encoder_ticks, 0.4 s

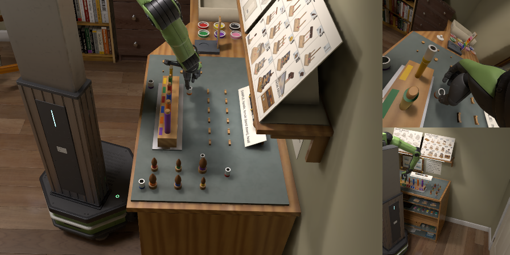R joints -55 52 84 9 50, 150 -465 886, 0 0 -100, 100 6 0, 35, tips 15 22 124, 24 72 126, 6 71 125, -10 40 66. Torso joints 931. Base. Camera -1166 -861 1972, 69 20 -70, 31 -95 4
1425,2643,2999,2150,2614,35,15,22,124,24,72,126,6,71,125,-10,40,66,931,0,0,2048

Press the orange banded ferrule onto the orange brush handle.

1429,2636,2995,2151,2611,35,15,22,124,24,72,126,6,71,125,-10,40,66,931,0,0,2048
